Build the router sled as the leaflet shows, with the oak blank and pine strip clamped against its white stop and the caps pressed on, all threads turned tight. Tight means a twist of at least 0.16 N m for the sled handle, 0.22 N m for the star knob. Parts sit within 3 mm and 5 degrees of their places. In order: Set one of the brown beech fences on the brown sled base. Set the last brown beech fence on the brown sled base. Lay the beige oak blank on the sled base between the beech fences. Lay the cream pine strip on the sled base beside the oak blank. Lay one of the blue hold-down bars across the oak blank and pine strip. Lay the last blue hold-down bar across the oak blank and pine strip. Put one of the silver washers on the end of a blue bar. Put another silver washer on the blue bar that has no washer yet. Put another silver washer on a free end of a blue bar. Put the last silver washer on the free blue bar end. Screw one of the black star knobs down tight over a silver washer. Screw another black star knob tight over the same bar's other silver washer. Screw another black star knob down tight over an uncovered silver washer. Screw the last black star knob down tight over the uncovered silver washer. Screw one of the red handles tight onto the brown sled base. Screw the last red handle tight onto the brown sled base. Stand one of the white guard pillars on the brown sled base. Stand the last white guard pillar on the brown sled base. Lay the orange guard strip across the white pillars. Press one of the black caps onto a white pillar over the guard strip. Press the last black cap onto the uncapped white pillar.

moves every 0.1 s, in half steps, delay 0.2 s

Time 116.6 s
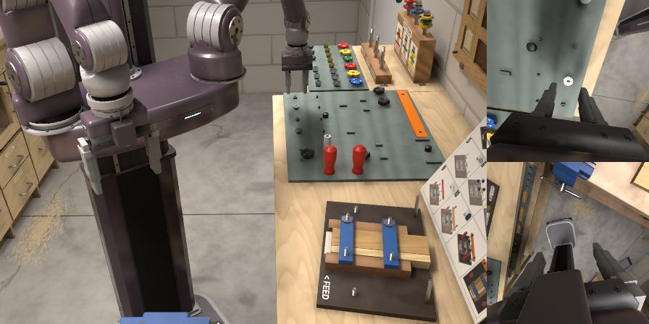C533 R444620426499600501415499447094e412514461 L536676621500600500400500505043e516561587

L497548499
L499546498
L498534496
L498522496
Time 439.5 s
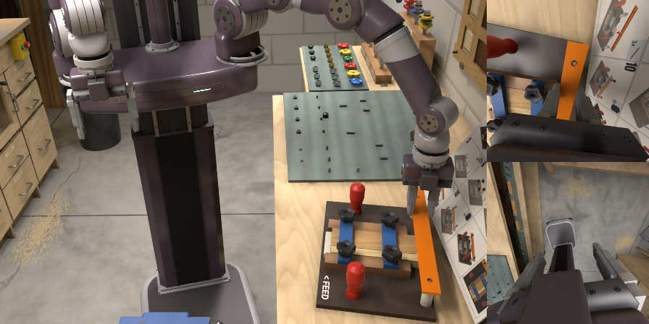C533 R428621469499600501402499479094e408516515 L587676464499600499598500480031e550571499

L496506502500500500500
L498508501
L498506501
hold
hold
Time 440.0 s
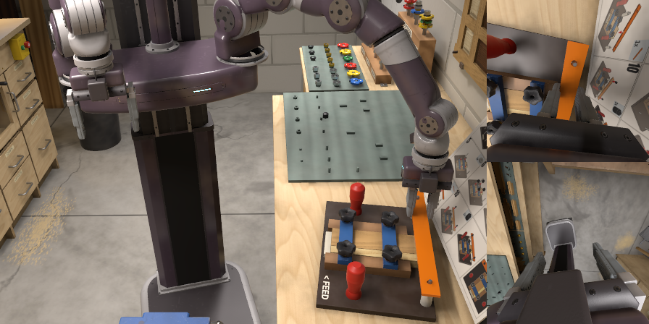C533 R428621469499600501402499479094e408516515 L587678464499600500598501480031e550573498

L496498502500500500517
hold
hold
hold
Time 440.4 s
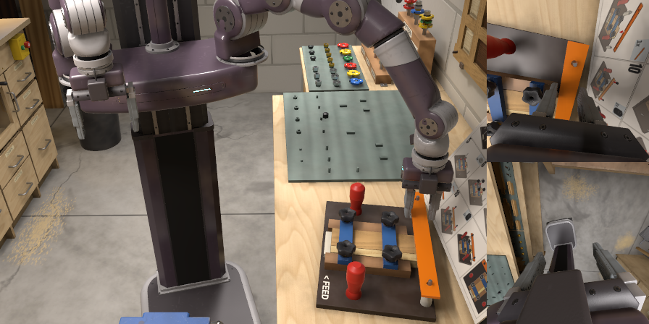C533 R428621469499600501402499479094e408516515 L587678464499600500598501480048e550573498

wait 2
L498488501
L497478504
L498466513
L496456525500502500490
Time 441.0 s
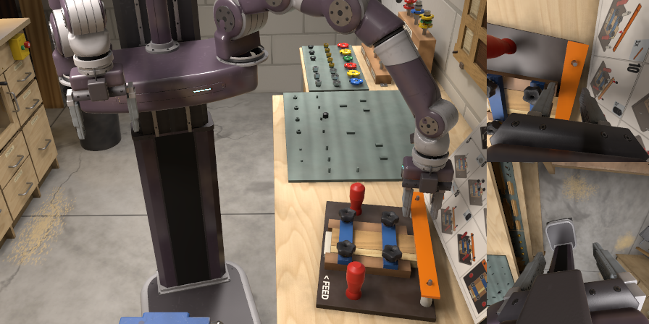C533 R428621469499600501402499479094e408516515 L587676464499600500598501480048e550571499

L491456550500504500500
L487464576500506500500
L486474595500506500500
L484482604502508499500
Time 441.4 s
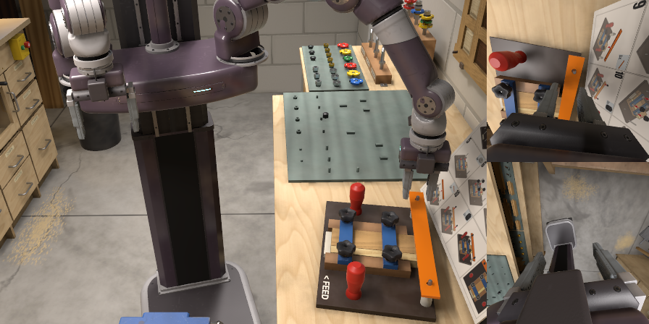C533 R428621469499600501402499479094e408516515 L586668474500600499597500477038e549559505

L484488609503508501500
L484492612503508501500
L482494613502508499500
L480496614502508499500
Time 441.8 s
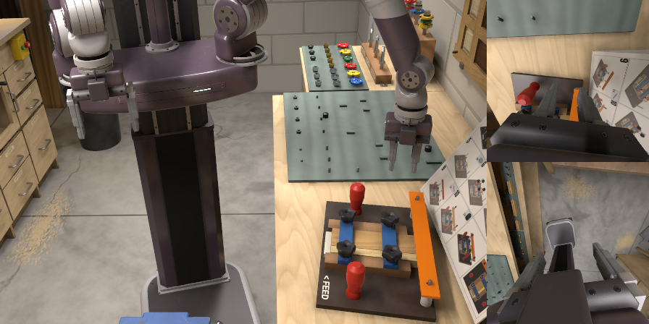C533 R428621469499600501402499479094e408516515 L583665497500600499596500472038e549550517

L482498613503508501500
L483500614503508501500
L482502613503508501500
L479504612503508501500
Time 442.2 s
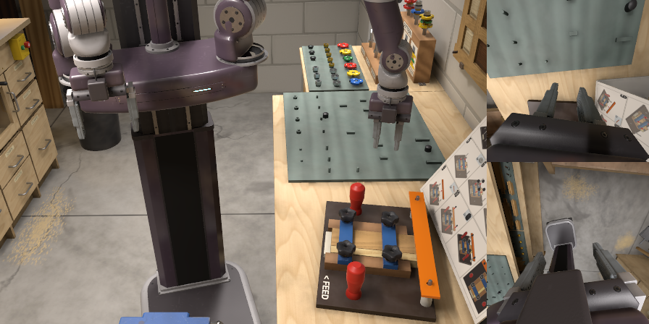C533 R428621469499600501402500479094e408516515 L579665521500600499594500466038e550545531

L478504610502508499500
L476506611502508499500
L475508612503508501500
L475510609503508501500
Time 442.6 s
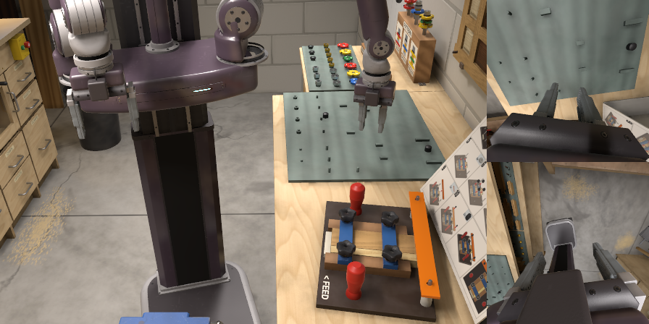C533 R428621469499600501402500479094e408516515 L575666545500600499592499461038e550543547

L475512609503508501500
L472512611502508499500
L470514608502508499500
L467516607503508501500
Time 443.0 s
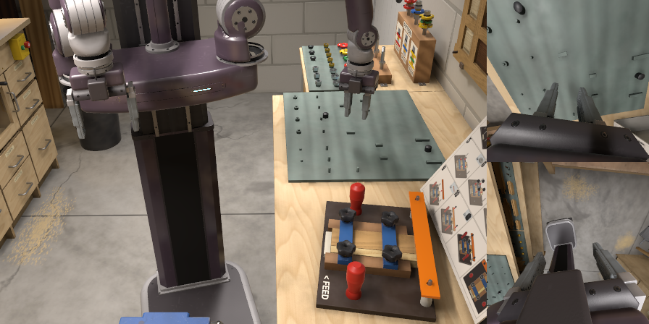C533 R428621469499600501402500479094e408516515 L570669568500600499589499455038e549545564

L466518608503508501500
L464518604503508501500
L466518596503508501500
L468516584503508501500
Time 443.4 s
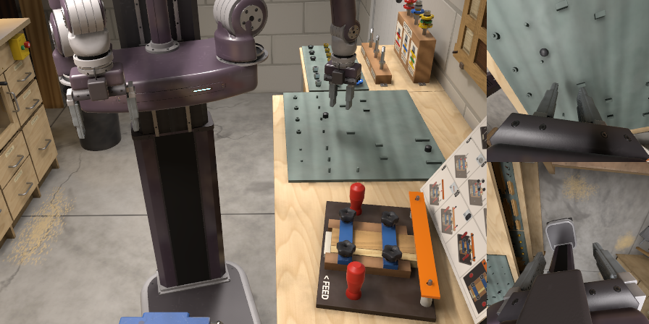C533 R428620469499600501402500479094e408516515 L563673591500600499587499450038e545549580

L476512561
L483506539
L492502518503502501500
hold
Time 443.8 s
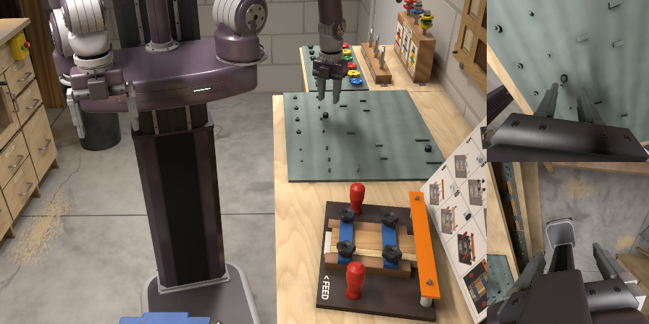C533 R428620470499600501402499479094e408516515 L558676605500600499585500447038e541552590

hold
hold
hold
hold
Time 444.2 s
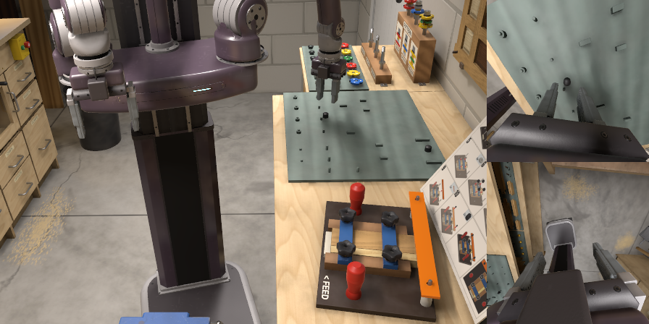C533 R428620469499600501402499479094e408516515 L558676605500600500584500446038e541552590

L496498497
hold
L498500496
hold
L499498498
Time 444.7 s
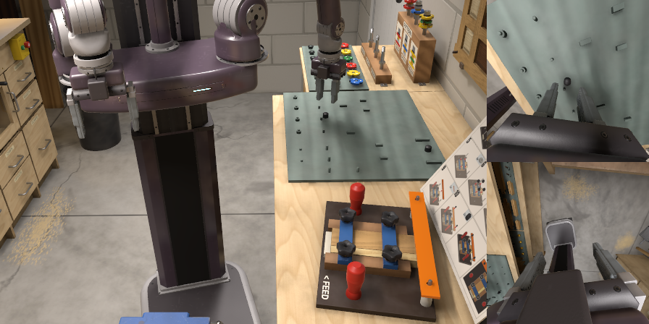C533 R428620469499600501402499479094e408516515 L558676605499600500584500446038e541552590

hold
hold
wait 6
L497508499
L496520497499500498500
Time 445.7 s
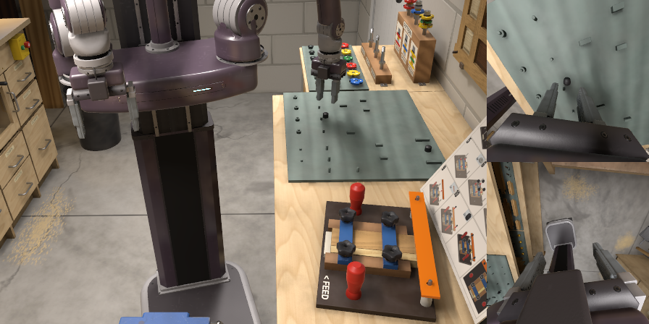C533 R428620469499600501402499479094e408516515 L558676605499600500584500446038e541552590

L495536498
L496546500
L496544497500500500500
L499536498
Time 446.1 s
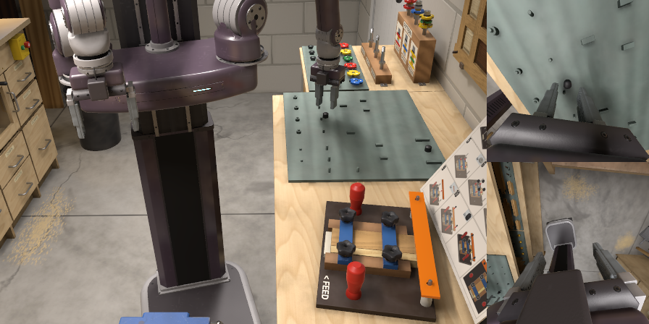C533 R428620469499600501402500479094e408516515 L557684605500600499584500446038e543559593

L499522498
L496510497
L497504499
L499500498
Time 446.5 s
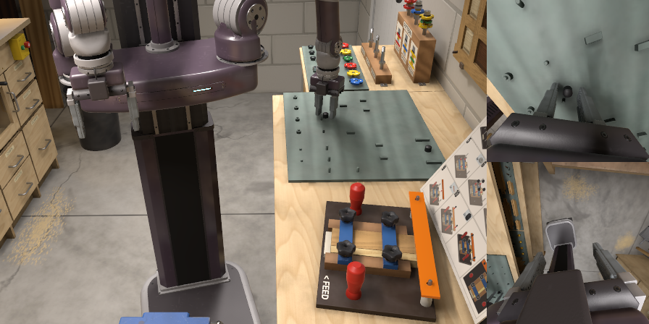C533 R428620469499600501402499479094e408516515 L557690605500600499584500446038e544564594

hold
hold
hold
L497498499500500500462
hold
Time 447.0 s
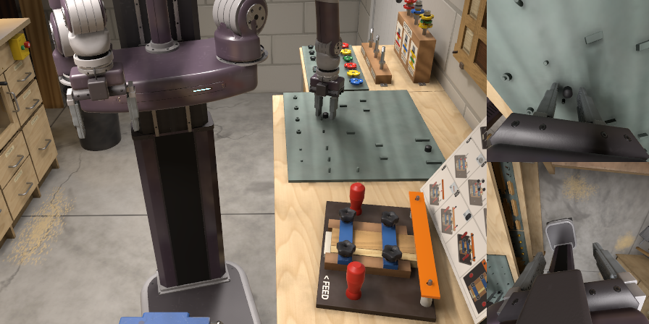C533 R428620469499600501402499479094e408516515 L557690605500600499584500446038e544564594

hold
hold
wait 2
L499490498
L499478498
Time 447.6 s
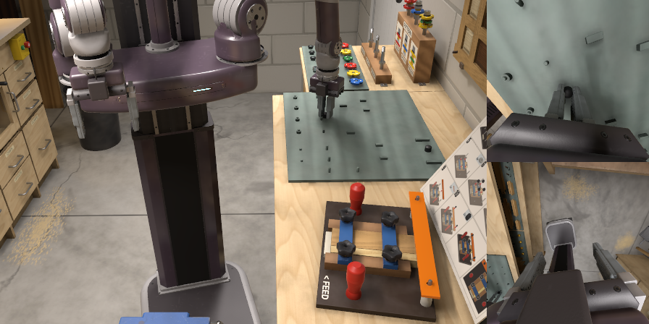C533 R428620469499600501402499479094e408516515 L557690605500600499584500446017e544565594

L499464494
L501454486
L510452467
L519454446
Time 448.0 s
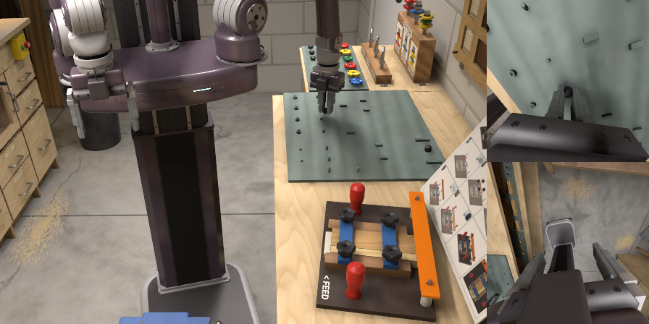C533 R427620470499600501402499479094e408516515 L557683604500600500584500446017e543558591

L525462425498498501500
L531470408
L534476399499498498500
L534478395499496498500
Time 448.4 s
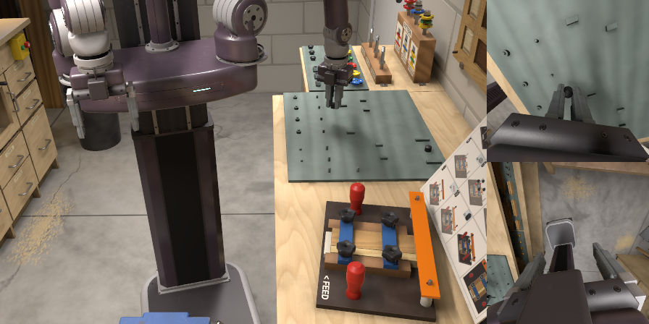C533 R428620469499600501402499479094e408516515 L563675589499600500585500447017e546550579

L532478396
L532480396498498501500
L531480394
L531482394497498499500
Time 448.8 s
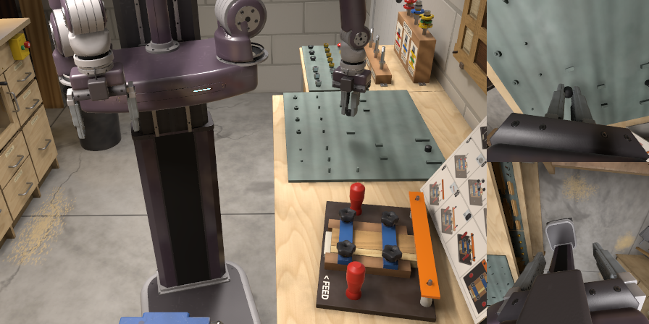C533 R428621469499600501402499479094e408516515 L570670567499600501586501449017e550546562

L529484395497496499500
L526486394
L525490393497498499500
L525492393497498499500
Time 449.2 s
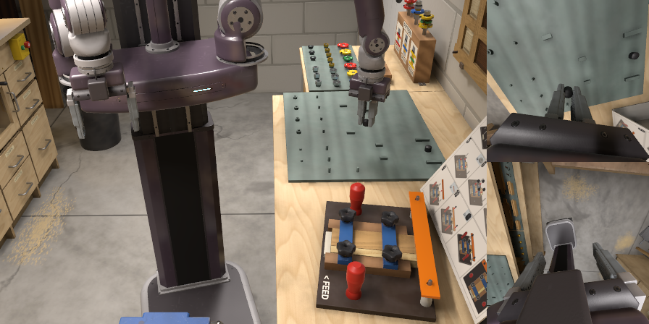C533 R428621469499600501402499479094e408516515 L577667544500600501587501451017e552544546

L524492393497498499500
L521494393497496499500
L520496391
L520500391498498501500
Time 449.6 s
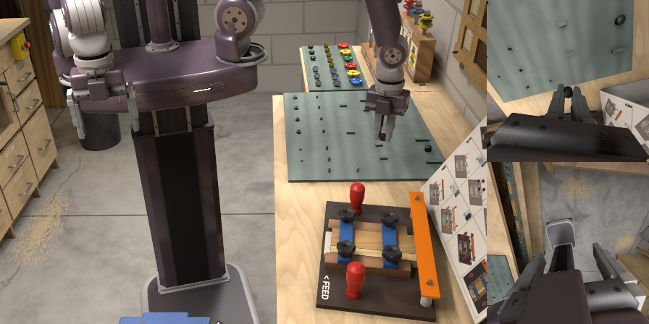C533 R428621469499600501402499479094e408516515 L582666521500600501588500452017e552546531

L518502392498498501500
L517502393497498499500
L515504394497498499500
L512510398497496499500
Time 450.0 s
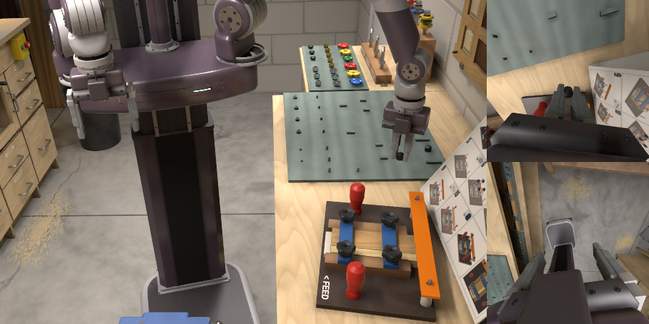C533 R428621469499600501402499479094e408516515 L587666498499600501589501454017e552552517

L510516415
L507518437
L504516461
L500514484
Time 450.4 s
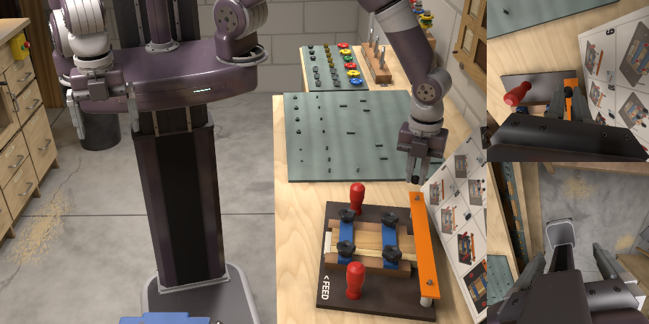C533 R428621469499600501402499479094e408516515 L589669479499600501589501455017e552560507

L498506496
hold
L498498501
hold
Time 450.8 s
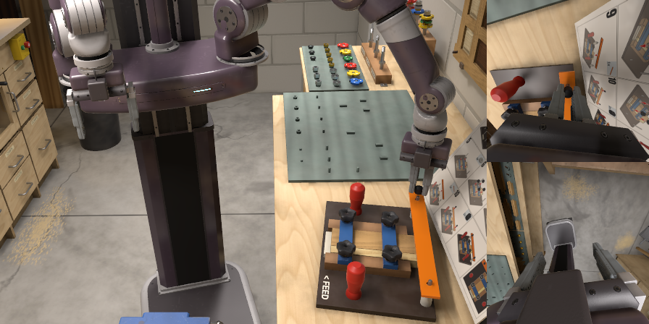C533 R428621469499600501402499479094e408516515 L589672477500600500589500455017e552563506

hold
hold
L497496504
hold
L497496504
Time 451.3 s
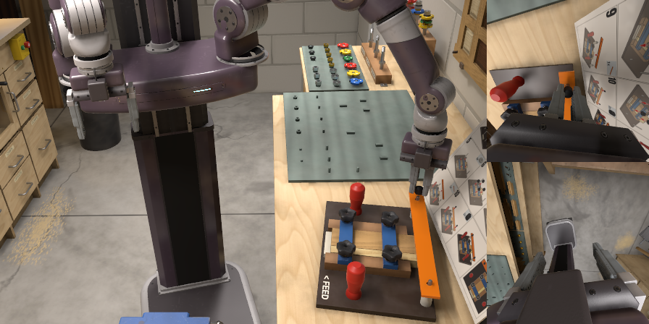C533 R428621469499600501402499479094e408516515 L590672477500600500589500455017e552563506

hold
hold
L498498501
hold
hold
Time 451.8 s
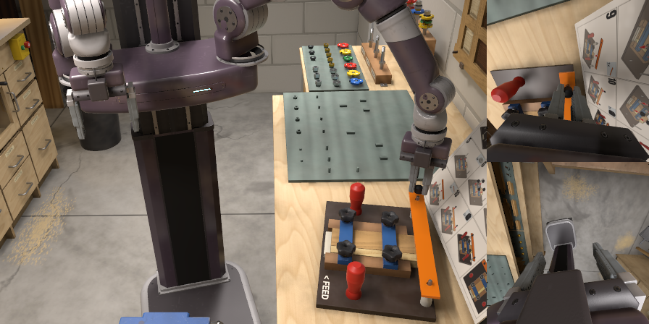C533 R428621469499600501402499479094e408516515 L590672477500600500589500455017e552563506

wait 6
L498500501
L498502501
L498504501
L497506499
L496508500
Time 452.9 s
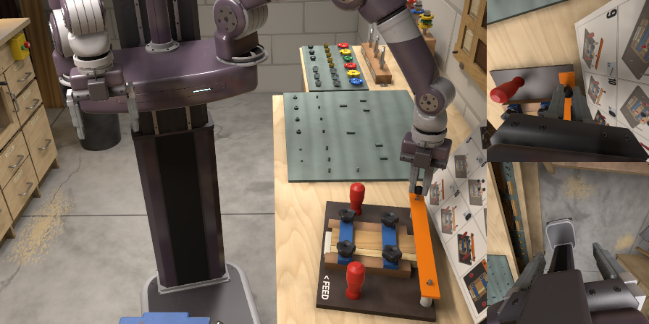C533 R428621469499600501402499479094e408516515 L590672477500600500589500455017e552563506

L496512502
L497512504
L498510501
L498506501
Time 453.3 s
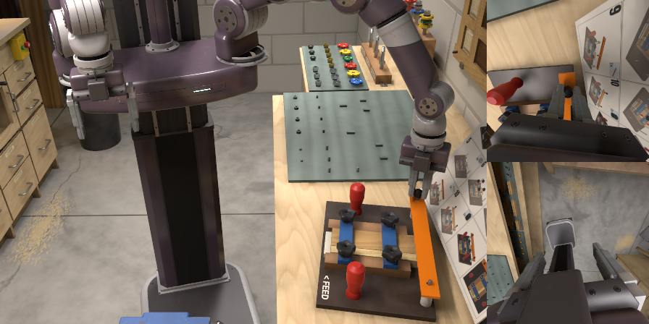C533 R428621469499600501402499479094e408516515 L590675477500600500589500455017e553565505

hold
hold
L496502502
L496504502
L496510502
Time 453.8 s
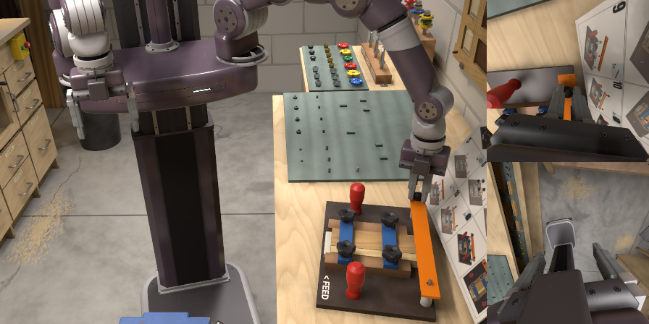C533 R428621469499600501402499479094e408516515 L590676477500600500589500455017e553566505

L496516502
L496518502501500502500
L496520502
L496520502
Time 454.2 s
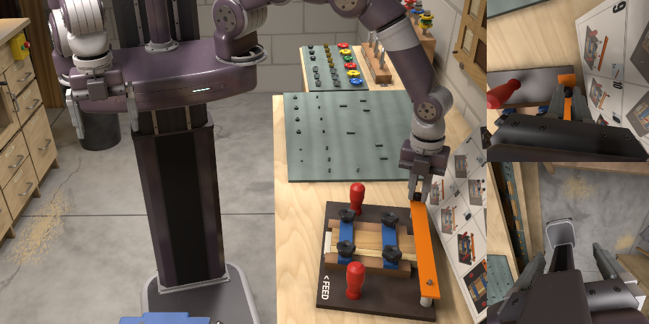C533 R427621469499600501402500479094e408516515 L590677477500600500589499455017e553567505

hold
hold
hold
L496516502
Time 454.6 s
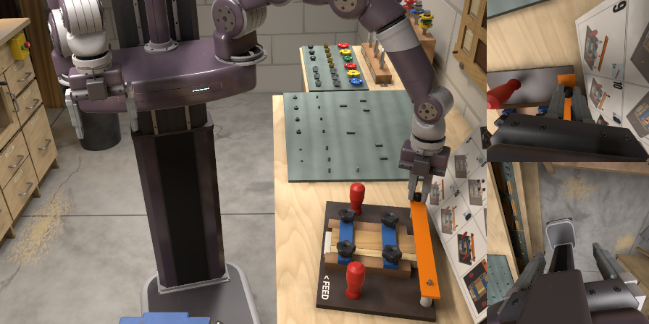C533 R427621469499600501402500479094e408516515 L590677477500600500589500455017e553568505

L496514502
L496506502
L496500502
L496496502
L496494502
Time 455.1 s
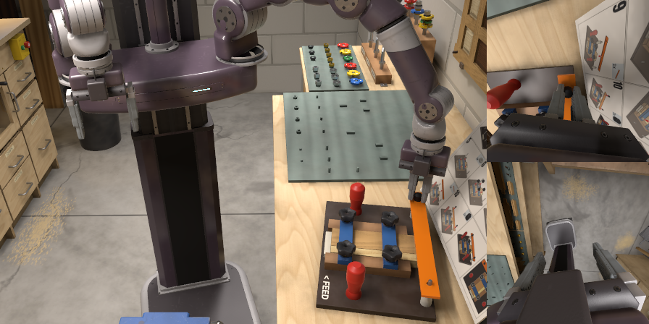C533 R428621469499600501402499479094e408516515 L590677477499600500589501455017e553567505

hold
hold
L496494502500500500515
hold
hold
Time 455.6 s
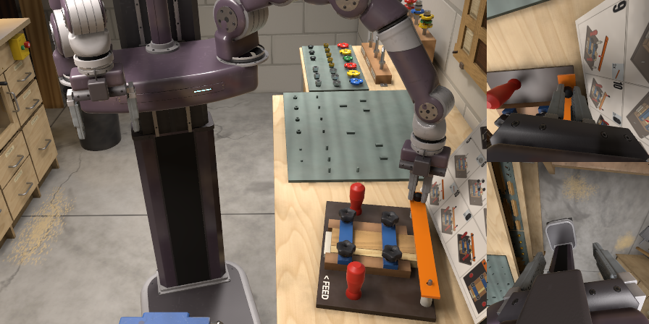C533 R428621469499600501402499479094e408516515 L590677477499600500589501455022e553566505

hold
hold
hold
hold
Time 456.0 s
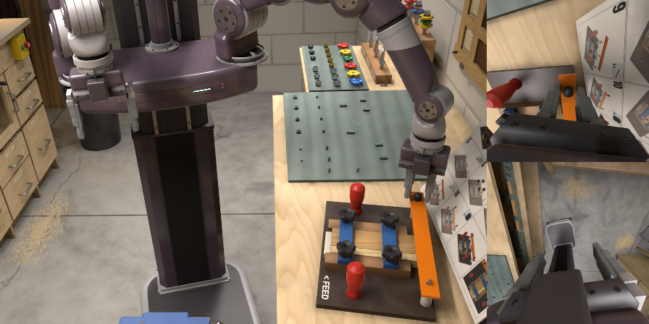C533 R428621469499600501402499479094e408516515 L589676477499600500589501455032e553566505

hold
L498488501
L499480503
L499468510
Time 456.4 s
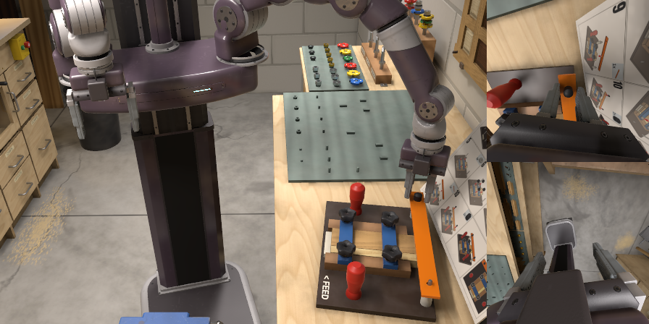C533 R428621469499600501402499479094e408516515 L590675477499600500589501455032e553566505

L503460521500500500506
L509462541500502500500
L514470563
L523482583500504500500
